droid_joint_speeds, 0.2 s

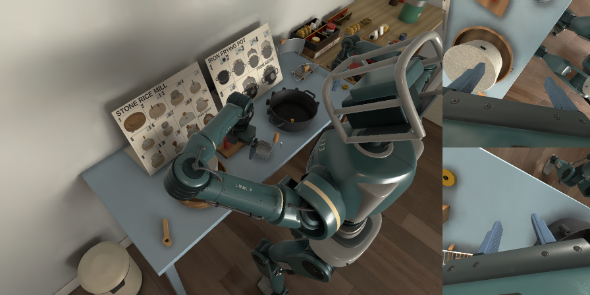R joints 80 87 -88 84 -81 86 -41, 370 -543 100, -6 15 -99, -60 79 16, 54. L joints 125 42 -111 122 -67 80 1, 360 147 233, 0 1 -100, -95 -30 0, 110. Torso joints 428. Base. Camera -34 601 1032, 43 -42 -80, -69 -72 1

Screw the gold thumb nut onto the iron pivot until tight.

[-0.17, -0.08, -0.01, -0.74, -0.11, -0.20, -0.08, 0.51, 0.00, 0.00, 0.00, 0.00, 0.00, 0.00, 0.00, 0.00, 0.000, 0.000, 0.000, 0.00]
